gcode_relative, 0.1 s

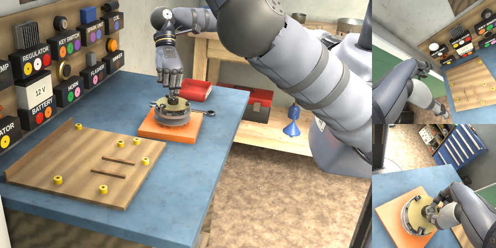R 519 -166 118, 0 1 -100, -44 90 1, 6, tips 16 33 124, 17 62 125, 7 45 62, -10 43 56, -22 42 51. L 580 119 443, 0 0 -100, -100 -9 0, 96, tips 15 12 123, 21 -106 124, 4 -106 125, -13 -107 122, -28 -104 102. Base. Camera 331 877 570, 12 -88 -46, -98 -17 6

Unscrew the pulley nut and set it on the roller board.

T1 G91 G1 X-0.4 Y-0.1 Z1.9 A-0.1 B0.0 C3.2 S0.0
